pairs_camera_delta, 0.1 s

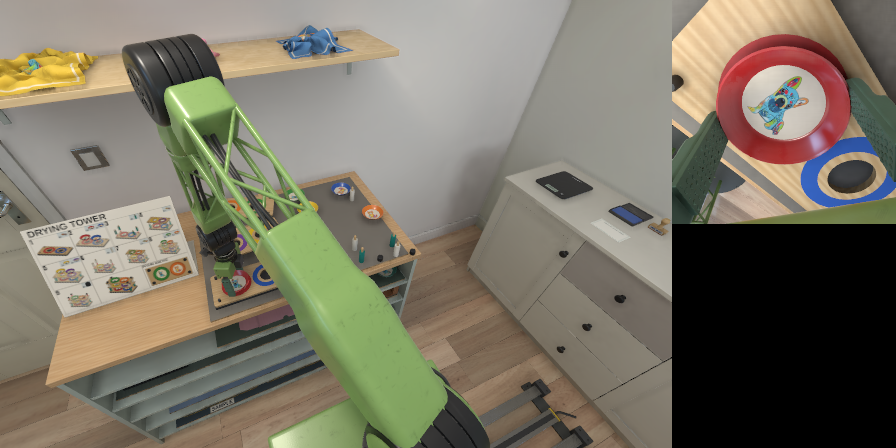R -345 197 1057, 0 72 70, 3 -70 72, 91. Base. Camera 921, 0 -72 -69

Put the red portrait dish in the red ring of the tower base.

position x=+0 y=+1 z=+1 rotation rx=+0.1 ry=+0.0 rz=+0.0 grip=+13 | base forward=+0 left=+0 turn_left=+0.0
